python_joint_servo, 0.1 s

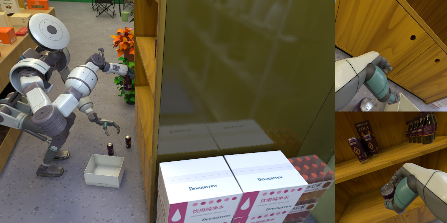R joints 129 64 -65 135 -120 69 -68, 696 -109 979, 28 67 -68, 94 -35 4, 49, tips 21 23 153, 30 93 155, 6 92 154. L joints 34 44 -51 100 95 26 20, 537 116 286, 41 -84 -36, -88 -47 10, 82, tips 21 -7 153, 30 -109 155, 5 -110 155. Torso joints 170. Base. Camera 804 -1531 1657, 11 82 -56, 99 -8 7
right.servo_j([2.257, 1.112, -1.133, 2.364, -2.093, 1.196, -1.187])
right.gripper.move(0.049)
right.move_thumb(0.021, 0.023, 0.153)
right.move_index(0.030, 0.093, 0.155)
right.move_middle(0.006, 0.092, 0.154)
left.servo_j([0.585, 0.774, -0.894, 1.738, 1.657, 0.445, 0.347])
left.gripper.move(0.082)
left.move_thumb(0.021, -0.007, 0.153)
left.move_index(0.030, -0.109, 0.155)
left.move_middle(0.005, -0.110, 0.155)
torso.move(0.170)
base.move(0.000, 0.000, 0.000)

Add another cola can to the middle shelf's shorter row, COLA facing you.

right.servo_j([2.366, 1.051, -1.105, 2.328, -2.058, 1.344, -1.093])
right.gripper.move(0.034)
right.move_thumb(0.024, 0.052, 0.146)
right.move_index(0.029, 0.072, 0.150)
right.move_middle(0.007, 0.082, 0.152)
left.servo_j([0.607, 0.786, -0.959, 1.625, 1.433, 0.493, 0.587])
left.move_thumb(0.022, -0.006, 0.153)
